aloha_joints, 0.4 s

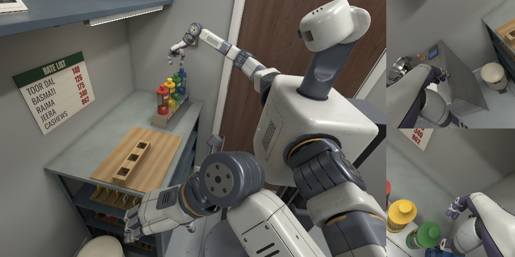R joints 74 81 -50 66 87 -74 -14, 526 -666 1187, 2 0 -100, 100 -8 2, 44, tips 15 17 124, 23 76 125, 7 77 126, -10 40 66, -22 39 60. L joints 121 88 -97 140 -100 82 -127, 400 310 1185, 0 0 -100, -100 0 0, 96, tips 15 12 123, 21 -106 124, 4 -106 125, -13 -107 122, -28 -104 102. Torso joints 780. Base. Camera 350 499 1589, 2 -79 -61, -99 -9 7
[2.112, 1.533, -1.697, 2.436, -1.751, 1.426, -2.223, 1.00, 0.015, 0.012, 0.123, 0.021, -0.106, 0.124, 0.004, -0.106, 0.125, -0.013, -0.107, 0.122, -0.028, -0.104, 0.102, 1.287, 1.416, -0.877, 1.147, 1.510, -1.284, -0.236, 0.46, 0.015, 0.017, 0.124, 0.023, 0.076, 0.125, 0.007, 0.077, 0.126, -0.010, 0.040, 0.066, -0.022, 0.039, 0.060, 0.780, 0.000, 0.000, 0.000]

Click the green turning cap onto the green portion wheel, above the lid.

[2.112, 1.533, -1.697, 2.437, -1.751, 1.426, -2.223, 1.00, 0.015, 0.012, 0.123, 0.021, -0.106, 0.124, 0.004, -0.106, 0.125, -0.013, -0.107, 0.122, -0.028, -0.104, 0.102, 1.314, 1.403, -0.864, 1.135, 1.489, -1.320, -0.238, 0.46, 0.015, 0.017, 0.124, 0.024, 0.077, 0.125, 0.007, 0.077, 0.126, -0.010, 0.040, 0.066, -0.021, 0.039, 0.060, 0.780, 0.000, 0.000, 0.000]
